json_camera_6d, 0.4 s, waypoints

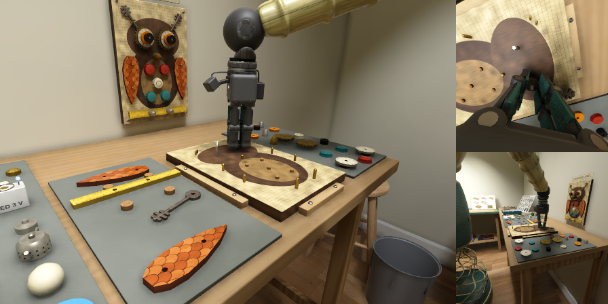R 26 -33 620, -3 94 35, -12 -35 93, 21. Camera 1008, 3 -94 -34
{"arm": {"position": [0.026, -0.033, 0.620], "rotation": [-0.993, 0.010, -0.120, -0.116, -0.348, 0.930], "gripper": 0.021}}

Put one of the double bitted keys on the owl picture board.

{"arm": {"position": [0.025, -0.024, 0.624], "rotation": [-0.992, 0.013, -0.123, -0.119, -0.346, 0.931], "gripper": 0.036}}
